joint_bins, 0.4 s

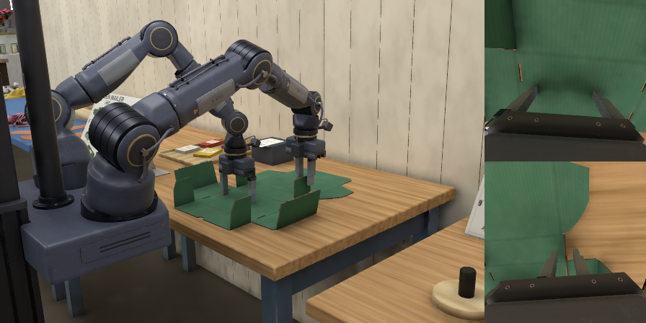R joints -6 71 0 48 -21 64 13, 653 -121 68, 0 3 -100, 5 -100 -3, 30. L joints -26 67 -15 81 -8 39 29, 522 30 15, 0 0 -100, 5 -100 0, 110. Torso joints 539. Base. Camera -398 -1141 531, 60 75 -27, 77 -63 -4

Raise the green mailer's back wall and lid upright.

129 131 128 124 128 128 127 70 130 133 129 126 128 125 127 255 127 128 128 128
